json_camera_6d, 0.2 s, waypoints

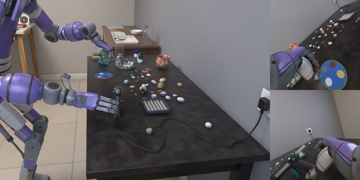R -110 57 987, 67 27 69, 71 5 -71, 84, tips 15 -3 125, 21 96 126, 4 96 125, -12 97 122. L -175 -169 1469, -3 92 39, -100 -6 6, 17, tips 17 -24 124, 24 -54 125, 6 -57 125, -10 -43 55. Base. Camera 506, 3 -92 -39
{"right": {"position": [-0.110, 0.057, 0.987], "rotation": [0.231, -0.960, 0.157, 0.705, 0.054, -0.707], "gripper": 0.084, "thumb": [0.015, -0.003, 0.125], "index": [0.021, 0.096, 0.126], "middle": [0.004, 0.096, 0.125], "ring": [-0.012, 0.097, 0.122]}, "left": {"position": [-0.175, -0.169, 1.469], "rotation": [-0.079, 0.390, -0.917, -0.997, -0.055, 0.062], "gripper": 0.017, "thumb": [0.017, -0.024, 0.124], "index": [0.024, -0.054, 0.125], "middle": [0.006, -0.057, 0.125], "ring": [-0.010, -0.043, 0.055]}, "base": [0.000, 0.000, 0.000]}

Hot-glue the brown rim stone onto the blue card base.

{"right": {"position": [-0.137, 0.044, 1.006], "rotation": [0.343, -0.929, 0.139, 0.382, 0.003, -0.924], "gripper": 0.085, "thumb": [0.015, -0.003, 0.125], "index": [0.021, 0.096, 0.126], "middle": [0.004, 0.096, 0.125], "ring": [-0.012, 0.097, 0.122]}, "left": {"position": [-0.175, -0.169, 1.469], "rotation": [-0.079, 0.396, -0.915, -0.997, -0.055, 0.062], "gripper": 0.002, "thumb": [0.016, -0.035, 0.121], "index": [0.023, -0.050, 0.124], "middle": [0.006, -0.050, 0.122], "ring": [-0.010, -0.042, 0.056]}, "base": [0.001, 0.000, 0.000]}
